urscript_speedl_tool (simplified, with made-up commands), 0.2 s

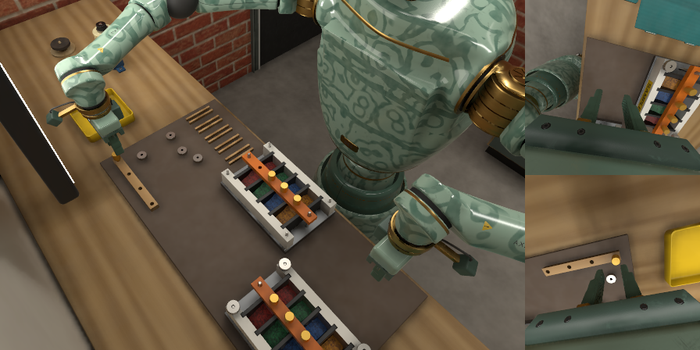R -354 707 578, 1 100 0, -64 1 77, 30. L 226 641 248, 0 100 0, -76 0 -65, 36. Base. Camera 1597, 1 82 57, 100 -1 0

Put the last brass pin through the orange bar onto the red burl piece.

right: speedl(in_tool([0.020, 0.029, 0.006, 0.00, 0.00, 0.00]), a=5)
right: rq_move(186)
left: speedl(in_tool([0.000, 0.000, 0.000, 0.00, 0.00, 0.00]), a=5)
left: rq_move(171)
set_base([0.000, 0.000, 0.00])
